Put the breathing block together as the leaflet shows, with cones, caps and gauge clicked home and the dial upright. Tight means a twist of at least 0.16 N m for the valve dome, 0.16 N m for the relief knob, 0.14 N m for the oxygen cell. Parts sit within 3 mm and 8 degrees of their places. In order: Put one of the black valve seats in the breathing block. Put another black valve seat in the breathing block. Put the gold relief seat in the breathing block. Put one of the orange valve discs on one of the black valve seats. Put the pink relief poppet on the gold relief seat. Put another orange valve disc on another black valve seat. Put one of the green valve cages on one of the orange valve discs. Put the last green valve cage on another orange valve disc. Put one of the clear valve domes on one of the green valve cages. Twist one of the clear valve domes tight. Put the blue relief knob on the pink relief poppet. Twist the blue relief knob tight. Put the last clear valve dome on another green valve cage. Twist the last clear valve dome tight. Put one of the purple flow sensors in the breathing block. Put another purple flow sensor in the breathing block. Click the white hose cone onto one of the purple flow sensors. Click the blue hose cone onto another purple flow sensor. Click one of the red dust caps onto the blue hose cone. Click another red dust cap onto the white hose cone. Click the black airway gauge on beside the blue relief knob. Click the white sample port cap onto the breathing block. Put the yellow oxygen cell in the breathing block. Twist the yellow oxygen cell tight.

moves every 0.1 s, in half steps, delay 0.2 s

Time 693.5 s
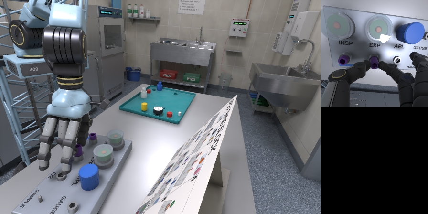C526 R448590358498600492485492402016t500479675i530595676m500519677r470595676e426447451

R498514499t500507498i500499500m500488496
R498510499t500502499i500499500m500496499e510508502
R500506500t500499500i500501500m500501500e507508503
Ri500501500e504504502
Rt500499500
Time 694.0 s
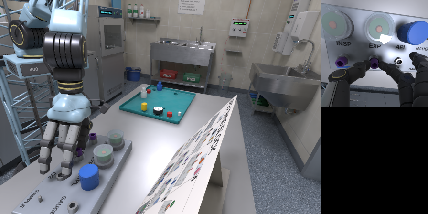C526 R448593358498600492484492402017t500479675i530594676m500519677r470595676e428449450

Rm500501500
Rt500497500i500502499m500503500r500502499
Rt500496500m500504500
Rt500497500i500505498m500503500r500505498
R500498500t500498500i500516491r500514493
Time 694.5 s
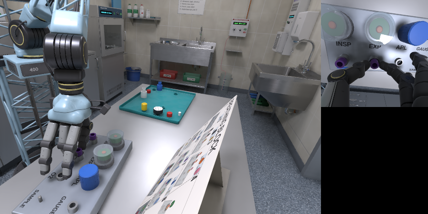C526 R448593358498600492484492402021t500477675i530596676m500521678r470595676e428450450

R500488500i500518489m500501500r500517490
R500476504500502500500t500498500i500519487m500502500r500516490
R504462517i500513490r500514490
R508458534i500509493r500510493
R516468565r500508494
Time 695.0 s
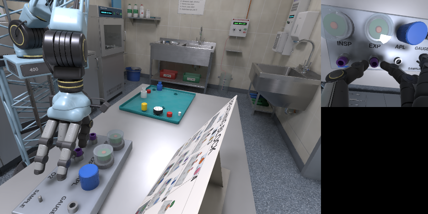C526 R448591358498600492484492402028t500473675i530615665m500525678r470612666e427448451

R523486594
R529498616i500501499
R533500624
R532500626e499476586
R532500626e497480585
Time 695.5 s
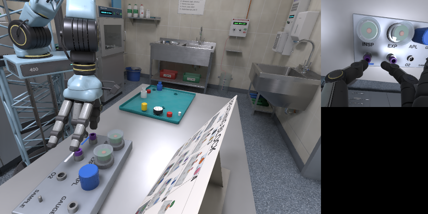C526 R453585377498600492484492402031t500472675i530624657m500526678r470624657e425440465

R532502626e493482584
R533500624
R532500626
R532500626
R532500626
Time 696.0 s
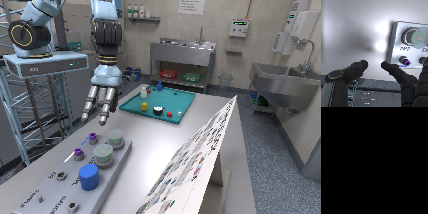C526 R461585409498600491483491402031t500472675i530623658m500526678r470624657e423434488

R533500624
R533500624e486496576
R530500625e484498576
R530500625e482500575
R532500626503498499500e481502572
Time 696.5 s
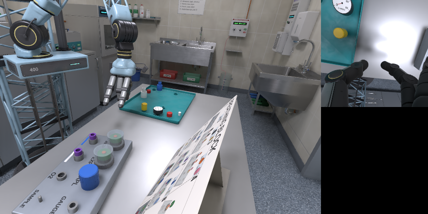C526 R469585442498600491484491402031t500472675i530623658m500526678r470624657e418431508

R535500625e482504570
R532500626
R530502625
R531502623
R532500622
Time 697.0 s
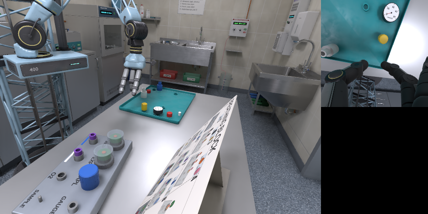C526 R477584475498600492484491402031t500472675i530623658m500526678r470624657e413432528

R529500612
R520506586
R515512558
R509518530
R504518512
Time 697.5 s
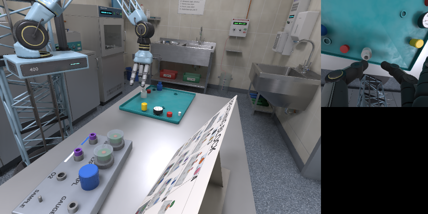C526 R484585504498600491484491402031t500472675i530623658m500526678r470624657e409435543

R500512500
hold
hold
hold
R498506499
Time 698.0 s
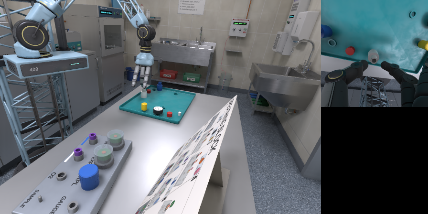C526 R485589508498600492484492402031t500472675i530623658m500526678r470624657e410437545

R498514499
R500524500e514516508
R500530500m500499500
R500530500t500504500m500496500
R499526497t500508500m500492500
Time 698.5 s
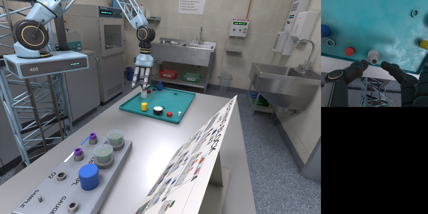C526 R485591508498600492484492402031t500472675i530623658m500526678r470624657e412439545

R501516498t500510500m500490500
R500508500t500502500i500501499m500496499
Rt500508497i500498501m500485494r500497502
R498504499t500516493i500495504m500473487r500494505
Rt500521490i500493506m500467483r500493506
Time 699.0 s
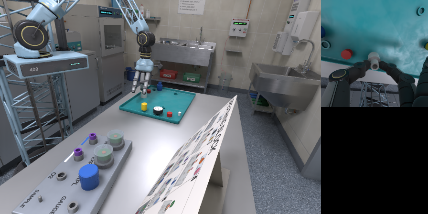C526 R485597508498600492484492402018t500479676i530623658m500520678r470624657e415442546

Ri500494505m500469485r500492506
Rt500521491i500495503m500468484r500492506
Ri500495503r500492506
R500498500r500492505
R500490500i500501499r500492505
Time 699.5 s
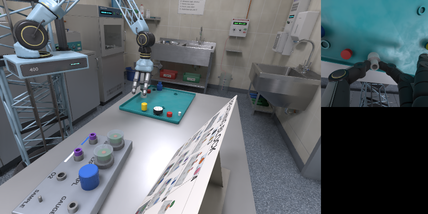C526 R485597508499600492484492402014t500480674i530611668m500518677r470614666e415442546

R500474500500502500500
R500446496r500493504
R495420485
R488410456
R481418427
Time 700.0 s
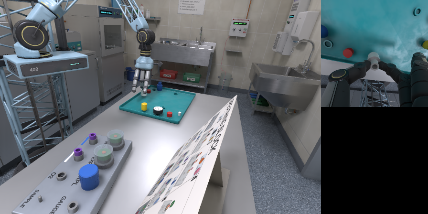C526 R485592508498600492484492402014t500480674i530602674m500518677r470604672e412439545

R476444397r500498501e482466449
R470470379e499478445
R466490369
R466498369
R466500369
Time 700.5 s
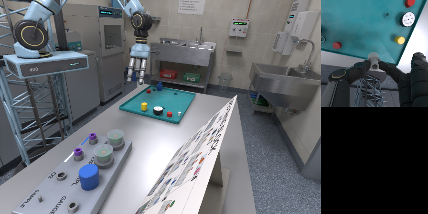C526 R480575488499600492484492402014t500480674i530602674m500518677r470599675e405428534

R466500369
R466500369
R466500369e524504436
R468498370e524506436
R468498370e524508432
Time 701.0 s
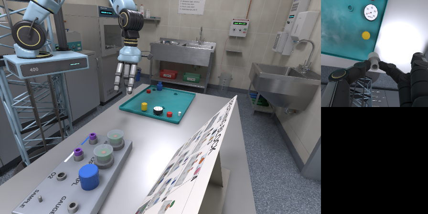C526 R472574453498600493484493402014t500480674i530602674m500518677r470599675e410426515

R466500369e524508428
R466500369e523512425
R465500371e521514424
R466498369e520518422
R466500369e520520422
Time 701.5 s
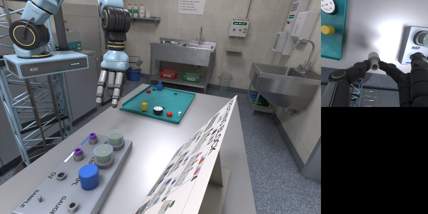C526 R463574420498600493484493402014t500480674i530602674m500518677r470599675e416428496

R468500370e517524418
R465500371e515526417
R466498369e513528417
R466498373e511530418
R471500384
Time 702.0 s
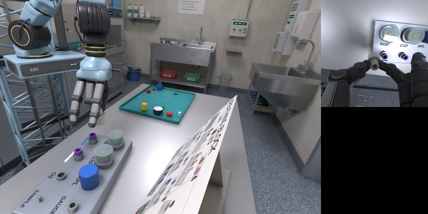C526 R455574386498600493484493402014t500480674i530602674m500518677r470599675e421434475

R477506410
R485512437498498499500
R492516468
R498518490498500499500
hold
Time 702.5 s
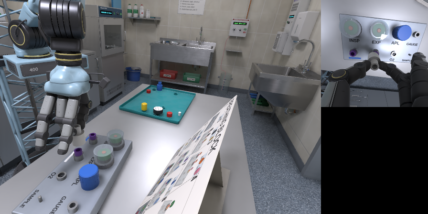C526 R448576359498600493484493402014t500480674i530602674m500518677r470599675e423442456

R499504502
hold
hold
R503510499
R503520499
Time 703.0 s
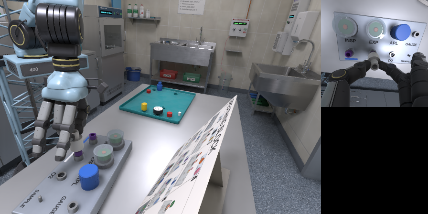C526 R448578358498600493484493402014t500480674i530602674m500518677r470599675e424443455

R503524499
R500520500
R499516502
R500512500
R500508500
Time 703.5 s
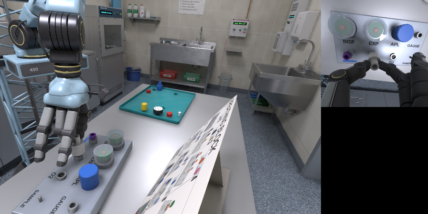C526 R448582358498600493484493402014t500480674i530602674m500518677r470599675e425445453

hold
hold
hold
R500506500
R500514500
R500518500
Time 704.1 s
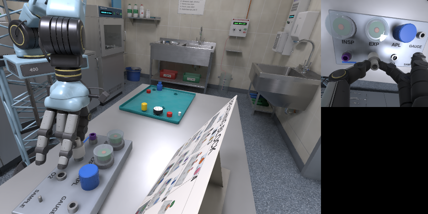C526 R448584358498600493484493402014t500480674i530602674m500518677r470599675e426446453

R498516499
R498514499
R500516500
R502516501
R500518500
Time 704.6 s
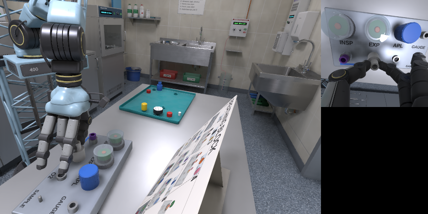C526 R448588358498600493484493402014t500480674i530602674m500518676r470599675e427447451

R500520500
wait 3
R500524500
hold
R500526500
R501524498
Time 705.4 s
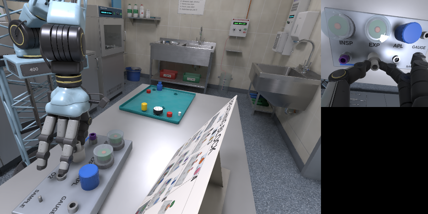C526 R448588358499600493484493402014t500480674i530602674m500518676r470599675e426447451

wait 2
R500512500t500510497i500503498m500483494
R500502500t500501500i500501500m500499500
R500498500t500499500m500501500e506502507
R500494500
R500486500t500500499
R499476502r500502499
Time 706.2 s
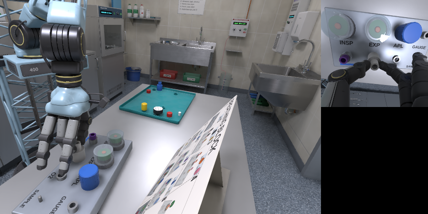C526 R448588358498600493484493402018t500479675i530602674m500519677r470599675e427447451

R504464517t500497500i500504498m500503500r500505497
R513462536t500496500m500504500
R524474568i500508495r500509495
R532490594t500497501i500512491m500503501r500514491
R538500616t500497501i500510493m500502501r500515490
